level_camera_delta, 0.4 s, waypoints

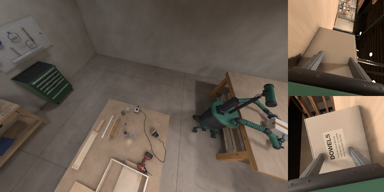R 2294 1579 346, 79 0 62, 0 100 0, 80. L 2438 1580 571, 23 0 -97, 0 -100 0, 80. Base. Camera 1682, 3 83 56, 100 -4 0

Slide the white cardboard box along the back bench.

R492499518500490499501 L434498499500510499500 B500500500
